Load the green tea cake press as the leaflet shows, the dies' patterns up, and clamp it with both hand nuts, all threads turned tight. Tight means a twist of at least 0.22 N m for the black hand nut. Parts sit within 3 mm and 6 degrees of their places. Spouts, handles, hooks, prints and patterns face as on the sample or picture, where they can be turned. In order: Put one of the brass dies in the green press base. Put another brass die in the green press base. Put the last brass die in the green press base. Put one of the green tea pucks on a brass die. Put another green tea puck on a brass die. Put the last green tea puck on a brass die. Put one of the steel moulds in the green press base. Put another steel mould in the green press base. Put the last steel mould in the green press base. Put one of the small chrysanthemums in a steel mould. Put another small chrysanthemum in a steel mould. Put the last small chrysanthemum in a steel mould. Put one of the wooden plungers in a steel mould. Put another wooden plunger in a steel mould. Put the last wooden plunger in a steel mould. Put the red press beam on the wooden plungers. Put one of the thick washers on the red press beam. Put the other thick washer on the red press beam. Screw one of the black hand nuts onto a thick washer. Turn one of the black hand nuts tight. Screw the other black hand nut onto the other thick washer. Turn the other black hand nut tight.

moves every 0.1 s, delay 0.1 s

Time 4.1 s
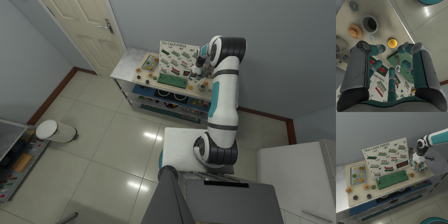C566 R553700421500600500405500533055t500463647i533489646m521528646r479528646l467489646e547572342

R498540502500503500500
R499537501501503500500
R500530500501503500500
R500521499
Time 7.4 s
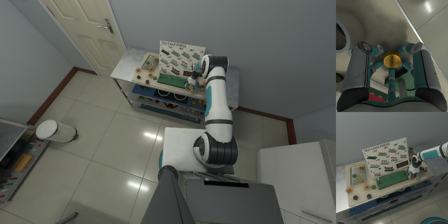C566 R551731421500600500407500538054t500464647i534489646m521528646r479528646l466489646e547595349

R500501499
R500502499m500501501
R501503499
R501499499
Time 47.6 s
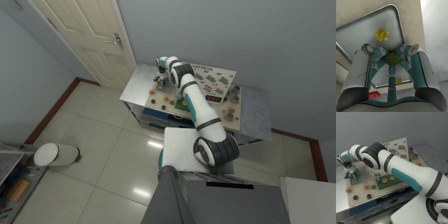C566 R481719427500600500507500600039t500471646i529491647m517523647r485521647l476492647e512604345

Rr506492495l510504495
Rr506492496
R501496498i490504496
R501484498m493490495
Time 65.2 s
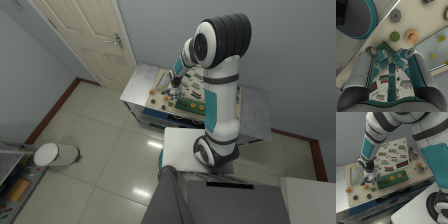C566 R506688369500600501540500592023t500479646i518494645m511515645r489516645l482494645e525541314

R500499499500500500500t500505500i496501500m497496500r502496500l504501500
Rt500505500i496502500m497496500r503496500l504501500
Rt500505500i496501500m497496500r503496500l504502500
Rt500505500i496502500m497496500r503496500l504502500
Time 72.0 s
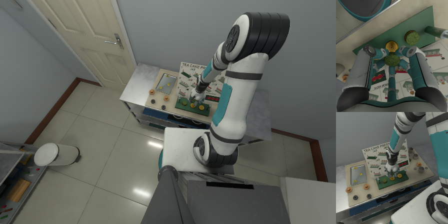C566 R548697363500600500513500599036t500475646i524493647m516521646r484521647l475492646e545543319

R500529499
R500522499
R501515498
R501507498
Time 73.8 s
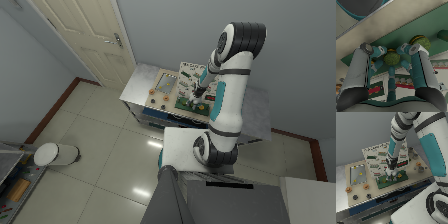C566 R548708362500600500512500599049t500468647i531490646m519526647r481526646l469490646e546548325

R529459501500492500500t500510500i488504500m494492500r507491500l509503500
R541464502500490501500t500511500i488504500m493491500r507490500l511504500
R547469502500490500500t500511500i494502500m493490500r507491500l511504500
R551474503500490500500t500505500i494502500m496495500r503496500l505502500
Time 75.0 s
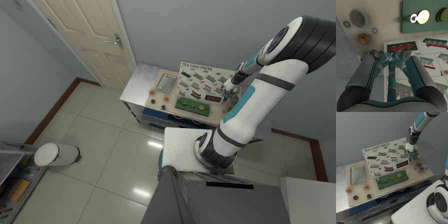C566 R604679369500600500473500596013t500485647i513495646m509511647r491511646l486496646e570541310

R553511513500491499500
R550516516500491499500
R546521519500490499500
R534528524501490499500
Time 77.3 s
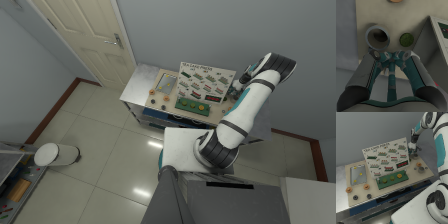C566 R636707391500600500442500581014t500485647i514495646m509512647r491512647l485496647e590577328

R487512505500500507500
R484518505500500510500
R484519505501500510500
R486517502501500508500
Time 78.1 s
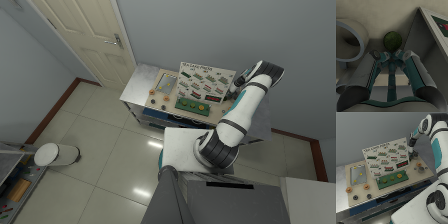C566 R625719394482598501443489581014t500485647i514495646m509512647r491512647l485496647e592589331

R499500488498500501500
R501499484497500501500
R501499483497498500500
R500499483498496500500
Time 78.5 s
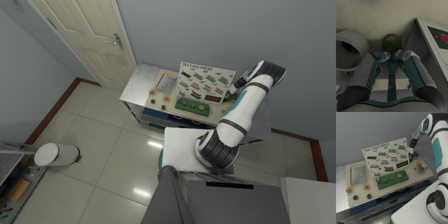C566 R625720388481598497442491581014t500485647i514495646m509512647r491512647l485496647e593587330

R499499484499494500500
R499499486499493501500
R498499490499494501500
R499495496499500500500
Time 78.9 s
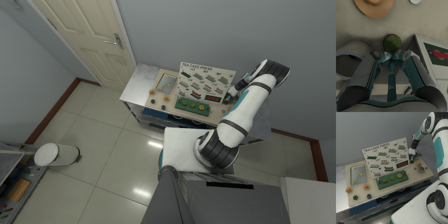C566 R625719383480598494436492576014t500485647i514495646m509512647r491512647l485496647e593586329

R501490501499506498500
R502485502498511498500
R502483500496515498500
R503483499496517497500
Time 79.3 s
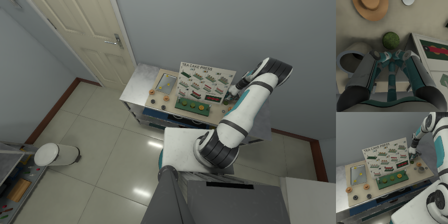C566 R626714383482598493447496585014t500485647i514495646m509512647r491512647l485496647e592582329

R504484498497517496500t500499500i502500500m501501500r499502500l499499500
R503487495498517496500
R503489492498517496500t500499500
R502492490499516496500t500497500i503499500m502503500r498503500l497499500
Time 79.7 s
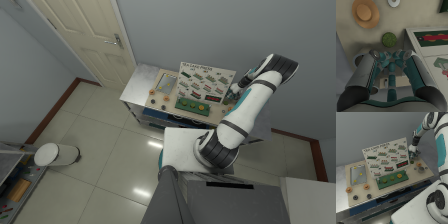C566 R627709382485599494467501594016t500484647i515495646m509513647r490513647l485495647e592578327

R502494489500515495500t500498500i502499500m501501500r499501500l499500500
R501497489500513495500t500496500i504498500m503504500r498503500l496499500
R501498489500510496500t500499500i502499500m501501500r499501500l498499500
R500499490501507497500t500496500i504499500m503504500r497504500l495498500
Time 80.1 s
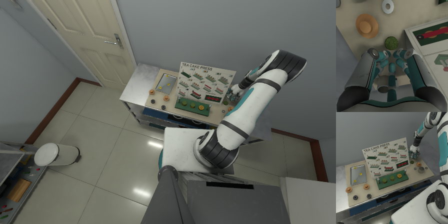C566 R628708378491600496488503599022t500481647i518494646m511515647r489515646l482494646e591572325

R500500491501506497500t500499500i501500500m501501500r499501500l498499500
R499500492501505497500t500496500i504499500m503504500r497504500l496499500
R499499492501503497500t500499500i502499500m501501500r499501500l499500500
R499498493501502497500t500495500i505498500m503504500r497504500l496499500
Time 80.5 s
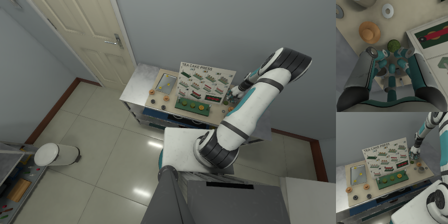C566 R629708374496600498497502600030t500477647i521493646m513518647r486518646l478493646e590568323

R500498494501502497500t500498500i502499500m501501500r499501500l499500500
R500498495t500496500i504499500m503504500r498504500l496498500
R499498496501501498500t500499500i501500500m501501500r499501500l498499500
R499498497t500496500i504499500m503504500r497504500l495498500
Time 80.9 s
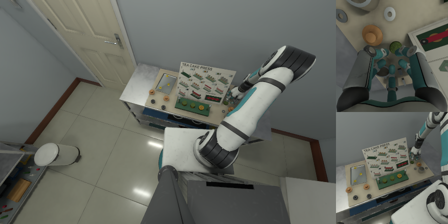C566 R629708372499600499499501600036t500474647i524492646m515521647r485521646l476492646e589566322

R499498497t500494500i506498500m504505500r496505500l494498500
Rt500494500m503505500
Rl496499500
hold
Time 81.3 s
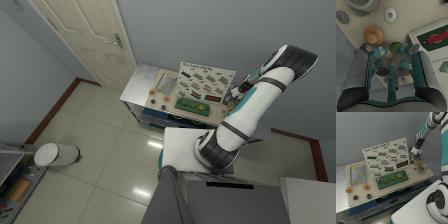C566 R629707371500600500499500600047t500468647i530490646m519525647r481525646l470490646e589565321

hold
hold
R498502500500503503500t500501500i499500500m499499500r501499500l501500500
R496505502500506507500t500505498i495502498m496495498r504495498l506502498
R494509505498505509500t500502500i499500500m499499500r501499500l501500500
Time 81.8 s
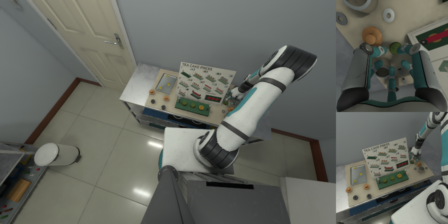C566 R628708372495600500503501600046t500469646i529490646m518525646r482525646l470490646e590567322

R492511507497502508500t500499500m501500500
R493515504498499503500t500498501m502502501
R496518499500496498500t500497501i503499501m502502501r498503501l497499501
R498516496502496495500t500498500
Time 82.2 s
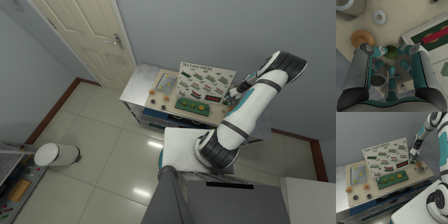C566 R625714374489599496504504600046t500469647i529490646m518525646r482525646l471490646e592573324

R499513495502497495500t500502500i499500500m499499500r501499500l501501500
R500509496501498496500t500506500i496502500m497496500r503496500l505502500
R499506497501498497500t500505500
R499502498t500505500i496502500m497496500r503496500l505501500
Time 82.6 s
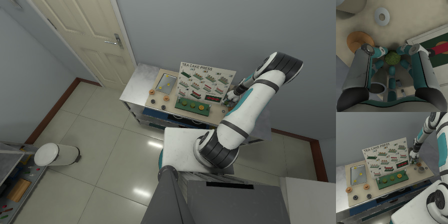C566 R626720372495600498499502600042t500471647i529491647m517524647r483524647l472491647e591575326

R500500498501499499500t500501500i495501500m500499500r503496500l505502500
Ri499500500r501498500l505502500
R500500499500501500500t500503499i497501499m498497499r502497499l503501499
R499500499500500500500t500506497i493502496m494492496r504494496l506502496
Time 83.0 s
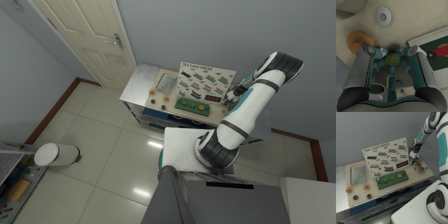C566 R626720372496600499498501600040t500472647i527492647m517523647r484522647l475492648e591574326

Rt500510496i488504494m491488494r507490494l510503494
Rt500508497i489503495m492490495l510503495
Rt500506498i492502497m494492496r505493497l508502497
hold
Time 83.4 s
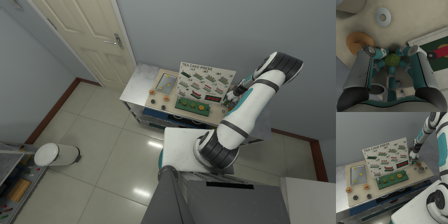C566 R625720372496600499498501600036t500474647i526492646m515522647r485521646l476492646e591575326

hold
R500494501499501502500i492503497
R500489503499503504500
R500483504499504505500
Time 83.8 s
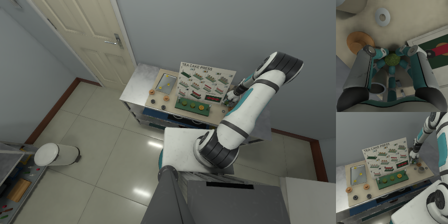C566 R625719373494600498499502600037t500474647i526492646m515522647r485521647l475492646e591574326

R501480503499505505500
R504479499500504502500
R506481494502502498500
R506484493502498493500
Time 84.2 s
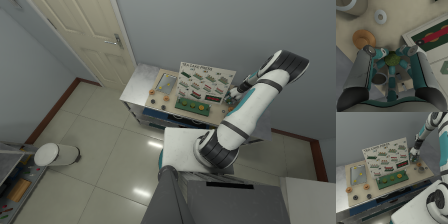C566 R627710373491600499505502600037t500474647i526492646m515522647r485521647l475492646e591569323

R505487493501494490500
R501481493501497493500
R496472492500503497500
R489464486500507500500
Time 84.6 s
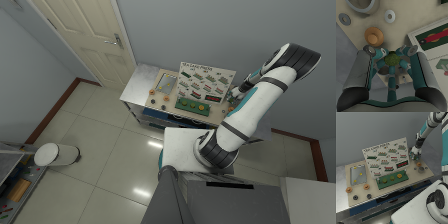C566 R628702370500600500503500600037t500474647i526492646m515522647r485521647l475492646e587560319

R480462481500508500500
R469467481500509500500t500507497m495492496r506493496l509504496
R458474485500509500500t500508497i490503496m494491496r507492496l510504496
R452480489499509501500t500509496i489503495m494490495r507491495l511504495
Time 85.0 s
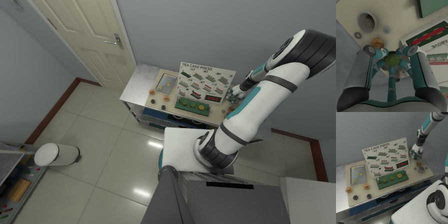C566 R618689364500600500514499599036t500474647i526492646m516522647r485521646l476492646e580549313

R450483491499509501500t500508497i490503496l510504496
R449486491500510501500t500508496i489503495m493490495r507490495l511504495
R449489491500510500500t500509496i488504495m492489495
R448494493500509500500
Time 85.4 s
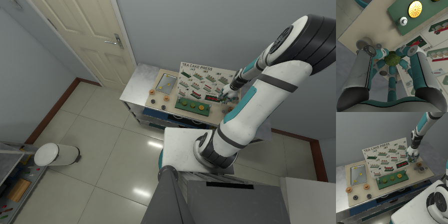C566 R594682359501600500530500595036t500474646i526492646m516521647r485521646l476492646e565537306

R448499495500509501500m492489494
R450506496500509501500
R454512496500509501500
R464520497500508501500
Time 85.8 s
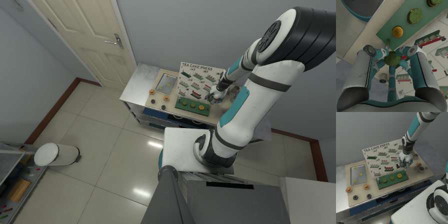C566 R575684358501600500541500591036t500474646i525492646m516521647r485521646l476492646e558535305

R476525498500506501500
R488523499500505501500
R496517499501504500500t500506497i492503496m495493496r504493496l508502496
R500509499
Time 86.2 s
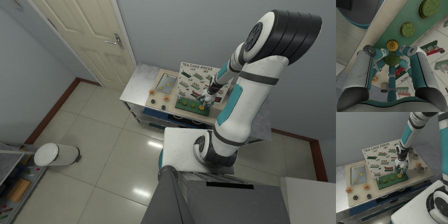C566 R566694357500600500550500587036t500474646i525492646m516521647r485521646l476492646e555540313

R500503498
R501500499i492503497r505493497l508503497
hold
hold
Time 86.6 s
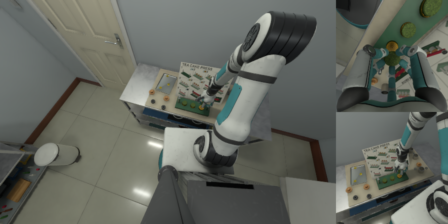C566 R566695357500600500550499587037t500474646i526492646m516522647r485521646l476492646e555540314

hold
R500499499
hold
R500507499
R501520500
R502530500
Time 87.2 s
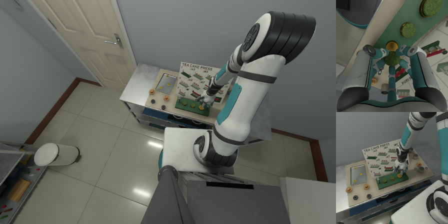C566 R566697357500600500550500587037t500474646i526492646m516522647r485521646l476492646e556543318

R501532500
R501527499500500501500
R500518498
R500510498500500500500
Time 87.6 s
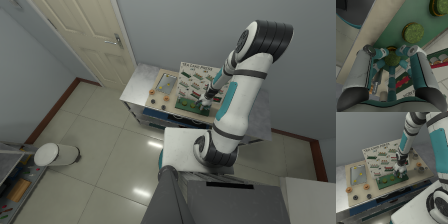C566 R566710357500600500550501587037t500474646i526492646m516522647r485521646l476492646e558551326

hold
hold
Ri491503496m494492496r506492496l509503496
Ri492503496m495493496r505493496l508503496
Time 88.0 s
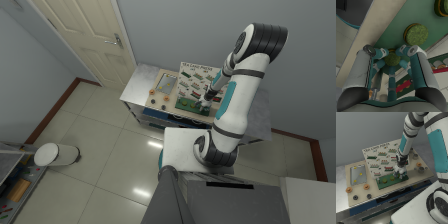C566 R566712357500600500550500587037t500474646i526492646m516522647r485521646l475492646e558552327

hold
R501500499t500506498
Ri492503497
R501500500
hold
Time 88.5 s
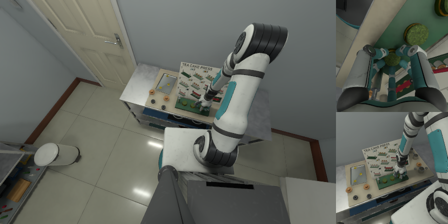C566 R566712357500600500550500587037t500474646i526492646m516522646r485521646l476492646e558552327

Rt500507497i491503496m494492496r506492496l509503496
R501500499t500508497i489504496m493491496r506491496l511503496
Rt500506498i491503497m495493497r505493497l508503497
Rt500502499i497501499m498497499r502498499l503501499
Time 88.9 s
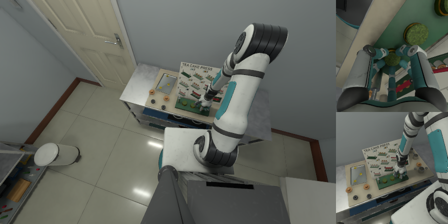C566 R566712358500600500550500587036t500474647i526492646m516522646r485521646l476492646e559552327

R501500499500499500500t500499500i501500500m501500500r500501500l499500500
Rm501501500
R501500499500501500500t500499500i501500500r499501500
R500500499500501500500t500499500i501500500m500501500l499500500
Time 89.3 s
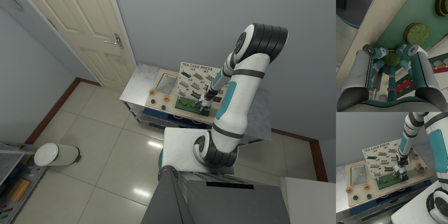C566 R566712358500600500550501587040t500472647i527492646m517523647r484523647l474492647e559552327

R500500499500499500500t500497499i503499499m502502499r498502499l497499499
Rt500494500i505498500m503505500r497504500l494498500
R500497499501501500500t500495500m503504500l495498500
R500485499i502499500m501502500
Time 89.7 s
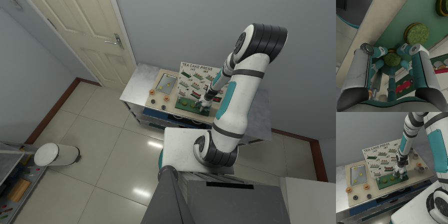C566 R566712358500600500549501587047t500468647i530490646m519526646r482525646l470490646e559553327

R500470498i501499500m501501500
R499457495t500496500i504499500m502503500r497504500l496499500
R500451491t500493500i507498500m505506500r495507500l493498500
R510453487499499500500
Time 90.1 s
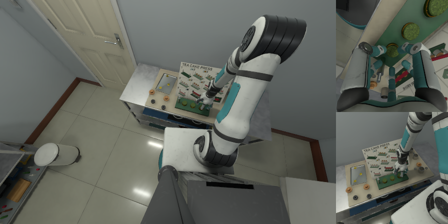C566 R566698356500600501550500587054t500464647i533489646m521528646r480528647l467489647e556544318

R523460484t500496500m503504500r497504500
R538475482
R548488481
R553497482500499500500
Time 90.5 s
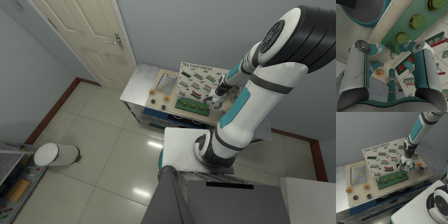C566 R577684350500600500549500587066t500459647i538488646m524533647r476533647l462488647e557534303

R553501483
R553506483
R552509484
R550515485
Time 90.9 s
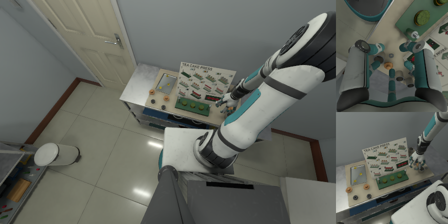C566 R602686342499600500548500588066t500459647i539488646m524533647r476533647l462488647e571536300

R547521487
R538526491500499499500
R528528494
R516524496
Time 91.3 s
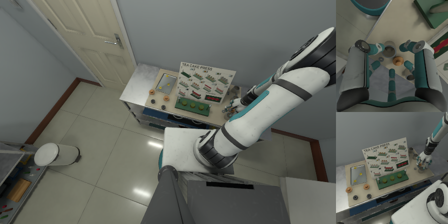C566 R619696338499600500548500588066t500459647i539488646m524533647r476533647l462488647e584545303

R508517497
R502509498
R500503499
hold
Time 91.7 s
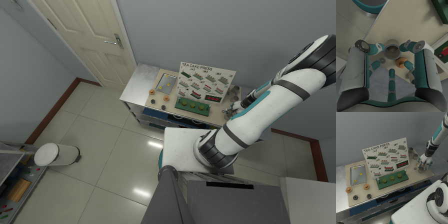C566 R621701338500600500548500588066t500459647i539488646m524533647r476533647l462488647e587548305

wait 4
R499499499
hold
hold
R499508500
R499517500
